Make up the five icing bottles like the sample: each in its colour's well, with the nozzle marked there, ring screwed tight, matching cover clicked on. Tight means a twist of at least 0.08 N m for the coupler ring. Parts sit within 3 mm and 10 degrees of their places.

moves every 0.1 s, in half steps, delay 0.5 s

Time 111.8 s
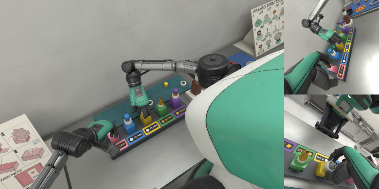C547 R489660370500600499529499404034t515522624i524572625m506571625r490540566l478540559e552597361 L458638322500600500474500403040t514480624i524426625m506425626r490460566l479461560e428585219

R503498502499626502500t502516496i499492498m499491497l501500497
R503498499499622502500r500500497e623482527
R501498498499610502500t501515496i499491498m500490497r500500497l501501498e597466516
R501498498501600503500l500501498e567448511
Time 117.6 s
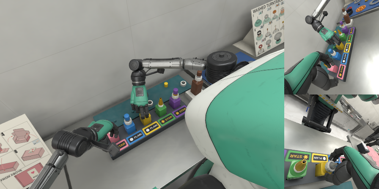C547 R489661371499600498509498400042t515518624i524575625m506575626r490540566l479539559e558598365 L458638322500600500474500403040t514480624i524426625m506425626r490460566l479461560e428585219

R500500500500550500500t500501500i500499500m500498499
R502500501500584500500t501508498i500498499m500494498r500500499l500500499e589502546
R503500502502608501500t501514496i499494498m500491497r500500497l500500497
R503500502500622500500t502517496i499493498m500490497l501500497
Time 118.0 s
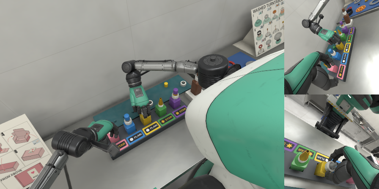C547 R489661371500600499529499404032t515523624i523570625m506570626r490540566l479539559e552598361 L458638322500600500474500403040t514480624i524426625m506425626r490460566l479461560e428585219

R503500499499626502500i499492498r500500497e629490532
R502498501499620502500r500500497l501501498
R501498498501608503500m499490497l500500498e577438514
R499498497501594503500t501516496r500500497l500500498e539404508
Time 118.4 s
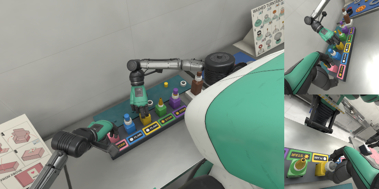C547 R489661371501600500497500400030t515524624i524568625m506569625r490540566l479539559e561598366 L458638322500600500474500403040t514480624i524426625m506425626r490460566l479461560e428585218

R501498498501578503500r500501497l500500498e508398502
R502500501499566502500
R502500501500560500500r500501498l500501498e490440494
R503500499500560500500
